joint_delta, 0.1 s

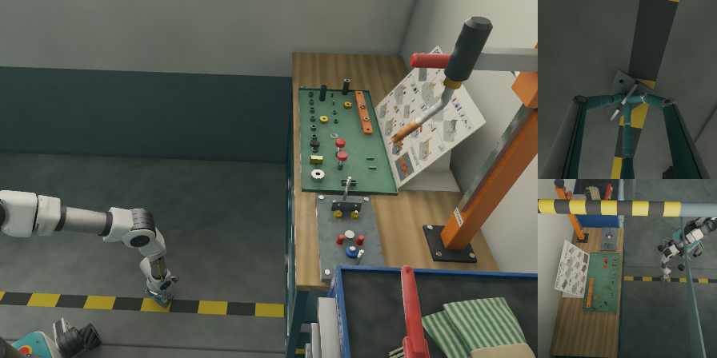R joints 5 54 -56 63 -20 -2 -26, 182 -497 32, 7 4 -100, -45 89 0, 2, tips 0 -11 199, 4 3 198, -6 3 197. Torso joints 27. Base. Camera -666 -381 1583, 52 -46 -72, -65 -76 2

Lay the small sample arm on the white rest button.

R498501502502499500500498t500513495i492488495m506492497 B500500500
